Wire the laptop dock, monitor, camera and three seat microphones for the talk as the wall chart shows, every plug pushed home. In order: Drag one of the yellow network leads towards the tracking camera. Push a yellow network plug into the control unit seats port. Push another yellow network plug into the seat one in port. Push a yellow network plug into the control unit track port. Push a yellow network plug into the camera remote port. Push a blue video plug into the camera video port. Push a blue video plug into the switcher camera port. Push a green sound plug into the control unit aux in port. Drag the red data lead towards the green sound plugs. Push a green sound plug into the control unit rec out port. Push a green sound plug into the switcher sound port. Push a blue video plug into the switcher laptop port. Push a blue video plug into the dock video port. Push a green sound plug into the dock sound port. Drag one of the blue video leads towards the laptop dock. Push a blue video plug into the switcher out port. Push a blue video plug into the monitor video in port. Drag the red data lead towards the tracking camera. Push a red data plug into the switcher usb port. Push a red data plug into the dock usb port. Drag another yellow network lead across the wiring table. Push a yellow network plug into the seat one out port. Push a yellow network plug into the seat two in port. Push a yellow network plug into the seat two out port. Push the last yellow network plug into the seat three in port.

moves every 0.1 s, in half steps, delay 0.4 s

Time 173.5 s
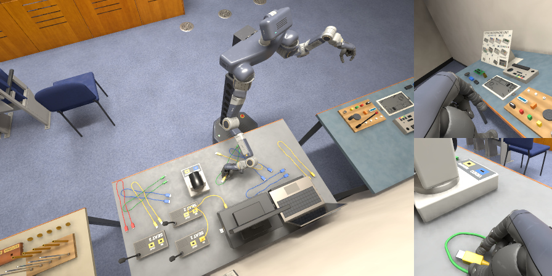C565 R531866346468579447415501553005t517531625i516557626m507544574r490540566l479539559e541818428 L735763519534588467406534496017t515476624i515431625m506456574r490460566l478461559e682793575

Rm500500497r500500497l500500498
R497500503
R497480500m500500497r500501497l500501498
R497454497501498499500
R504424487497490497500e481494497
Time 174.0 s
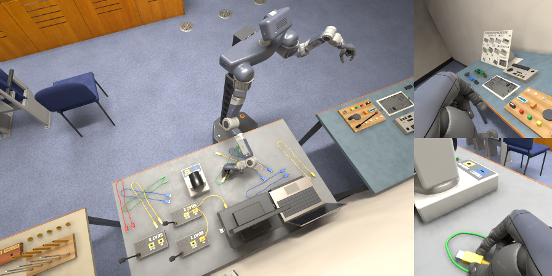C565 R531866346468578447415501553004t517531625i516556626m507544568r490540561l479540555e541818428 L735763519534588467406534496017t515476624i515431625m506456574r490460566l478461559e682793575

R512408478496482496500m500501498r499501498l500501498e478492494
R521402465493474493500e483490489
R528406455490466493500e482486487
R527414446487458494500m500500499r500502499
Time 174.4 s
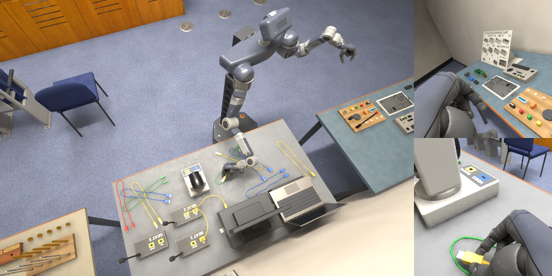C565 R531859345469579447414501551004t516532625i516556626m507544565r490541558l479541553e540818428 L735763519534588467406534496017t515476624i515431625m506456574r490460566l478461559e682793575

R521428441487452494500
R511450443489448498500
R502474448492448503500
R491506457496448507500e466502523
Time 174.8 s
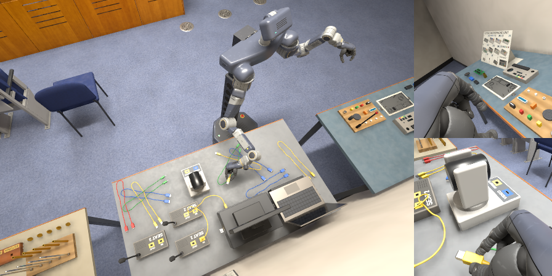C565 R537839336485576437405508531004t516532625i516556626m507545564r490541556l478542551e536816427 L735763519534588467406534496017t515476624i515431625m506456574r490460566l478461559e682793575

R483536463502448510500e464502527
R481570467506454511500e476502524
R487594469508464512500e489500509
R499602469508480510500e504496487
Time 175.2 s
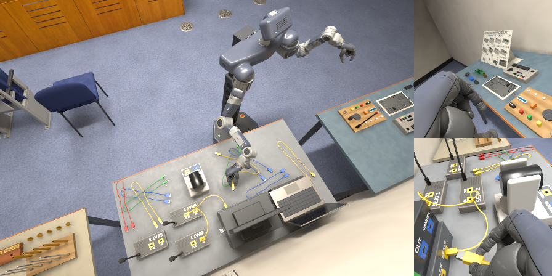C565 R540830324511572432401509493004t516532625i516556626m507545563r490543556l478542551e530815428 L735763519534588467406534496017t515476624i515431625m506456574r490460566l478461559e682793575

R508594467507492507500e517490469
R516572471e522486464
R515546478
R507522490
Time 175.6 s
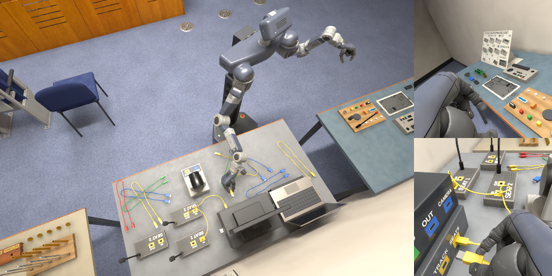C565 R538846317524577441407502464004t516532625i516556626m507545563r490543556l478542551e525815431 L735763519534588467406534496017t515476624i515431625m506456574r490460566l478461559e682793575

hold
R499500501
hold
hold
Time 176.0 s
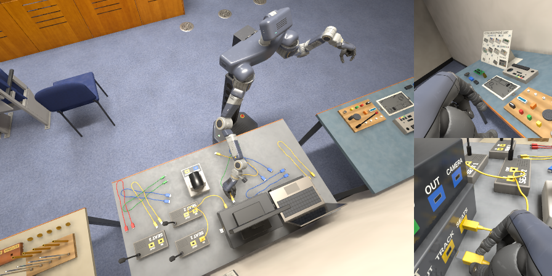C565 R541859310524579443408500462004t516532625i516556626m507545563r490543556l478542551e529812425 L735763519534588467406534496017t515476624i515431625m506456574r490460566l478461559e682793575

R500500494500500503500
R501498490
R499498489497500503500
R501498490
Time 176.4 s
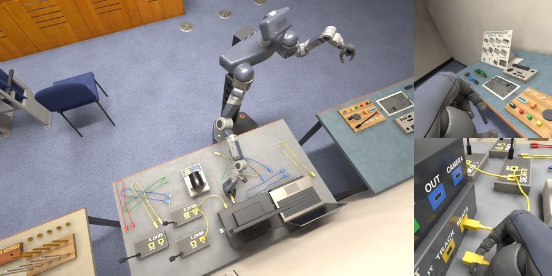C565 R541859310524579443408501462004t516532625i516556626m507545563r490543556l478542551e529812424 L735763519534588467406534496017t515476624i515431625m506456574r490460566l478461559e682793575

R502498491
R501498493501500501500
R501500493
R502498491
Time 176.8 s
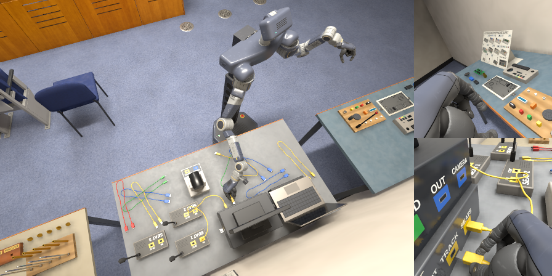C565 R541859308522579442408498462004t516532625i516556626m507545563r490543556l478542551e530811422 L735763519534588467406534496017t515476624i515431625m506456574r490460566l478461559e682793575

hold
hold
hold
hold
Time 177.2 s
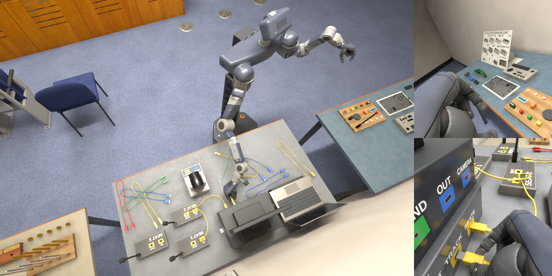C565 R542859306522579443408498462004t515532625i516556626m507545563r490543556l478542551e531810420 L735763519534588467406534496017t515476624i515431625m506456574r490460566l478461559e682793575

hold
hold
hold
hold
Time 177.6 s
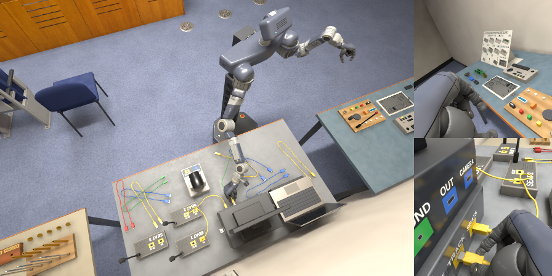C565 R542859305522579443408498462004t515532625i516556626m507545563r490543556l478542551e532809419 L735763519534588467406534496017t515476624i515431625m506456574r490460566l478461559e682793575

hold
R503498497
R507496495t505534485i507469484
R510496492t505537483i507466481
R511498488i507465481
R513498485499498499500
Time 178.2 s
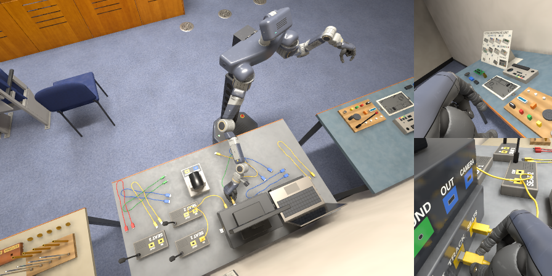C565 R542859305522579443408498462004t515532625i516556626m507545563r490543556l478542551e532809419 L735763519534588467406534496017t515476624i515431625m506456574r490460566l478461559e682793575

R516498485t506536483
R518500484
R518500484
R518500484
